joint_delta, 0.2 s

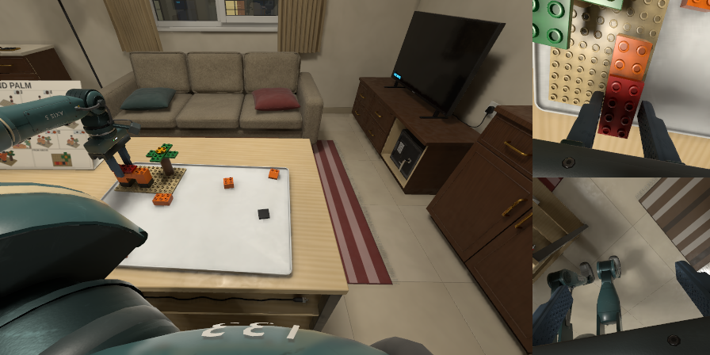R joints -21 134 30 112 -51 77 -143, 391 -279 273, 0 0 -100, 0 -100 0, 110. L joints 63 92 -74 66 -85 80 89, 320 688 78, 1 0 -100, -90 -43 0, 38. Torso joints 357. Base. Head 31 41. Camera 101 43 493, 65 39 -66, 51 -86 0

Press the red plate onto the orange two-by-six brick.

R501500500500500500500500 L500496500495498503500508 B500500500 E499500
